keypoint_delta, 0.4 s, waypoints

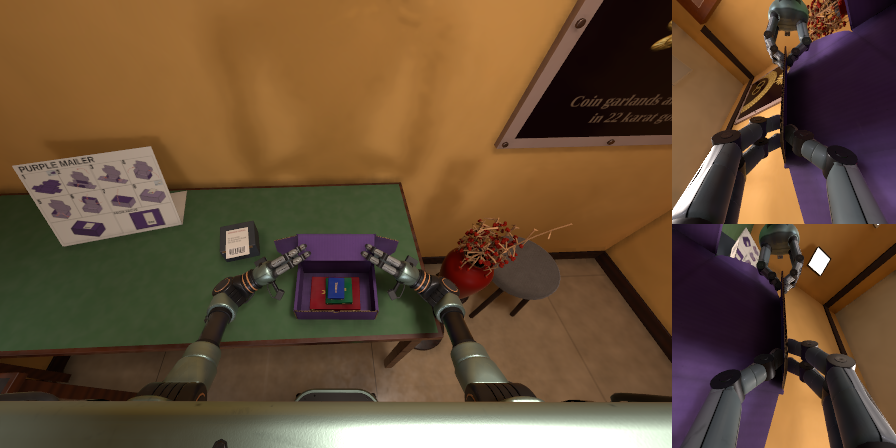R 89 608 364, -87 -31 39, 0 -79 -61, 0, tips 0 -7 144, 12 8 146, -12 6 146. L -89 608 364, 87 -31 39, 0 79 62, 0, tips 0 7 144, 12 -8 146, -12 -6 146. Base. Head 0 53. Camera 817, 0 80 60, 100 0 0

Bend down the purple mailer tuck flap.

R501487492500517508500514513t500502499i500498499m500498499 L499486492500517508500514513t500498499i500502499m500502499 B500500500
